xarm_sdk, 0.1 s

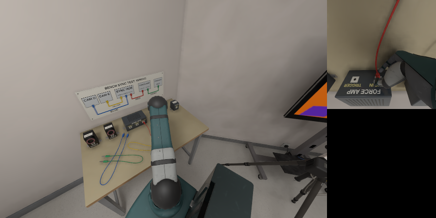R 517 -513 42, 49 -85 -17, 17 28 -94, 11, tips 15 28 125, 15 66 125, 7 43 73. Base. Head -53 39. Camera -8 104 817, 46 -62 -63, -80 -60 0
arm.set_servo_cartesian([516.9, -513.1, 42.4, -99.9, 16.5, -152.9])
arm.set_gripper_position(101)
arm.move_thumb(15.1, 27.9, 124.7)
arm.move_index(15.5, 66.0, 125.4)
arm.move_middle(6.6, 42.7, 73.2)
base.move(0.0, 0.0, 0.0)
head.move(-53.0, 39.4)

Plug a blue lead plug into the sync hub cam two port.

arm.set_servo_cartesian([504.3, -489.3, 50.8, -100.1, 17.3, -153.0])
arm.set_gripper_position(130)
arm.move_thumb(15.7, 26.0, 124.7)
arm.move_index(15.5, 67.7, 125.4)
arm.move_middle(6.6, 43.7, 74.3)
